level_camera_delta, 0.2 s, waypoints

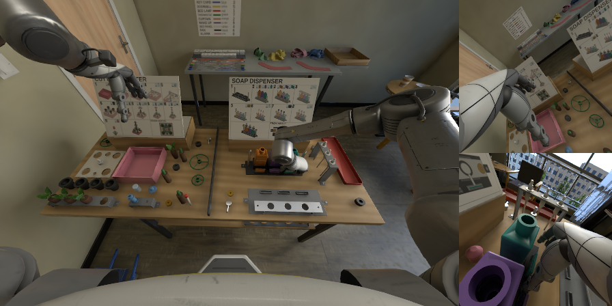R 312 645 429, 2 98 21, 100 0 -7, 65, tips 10 -2 135, 16 112 134, 7 47 80, -11 44 71. L -285 262 406, 0 100 0, 0 0 -100, 104, tips 9 10 133, 25 -112 135, 6 -113 135, -11 -113 131. Base. Head 0 50. Camera 688, 0 77 64, 100 0 0

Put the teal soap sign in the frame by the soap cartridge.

R493497500500499500525t496473490i500500500m500500500r500500499 L499500501500500500500 B500500500 E500500
